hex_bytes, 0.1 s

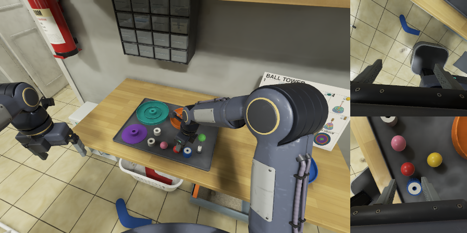R 31 606 426, -17 98 11, 56 0 83, 52. L -355 441 272, 0 100 0, 100 0 10, 110. Base. Head 0 45. Camera 691, 0 71 71, 100 0 0

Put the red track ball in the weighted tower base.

82080B870800800800861800800800800800800000800800800800800
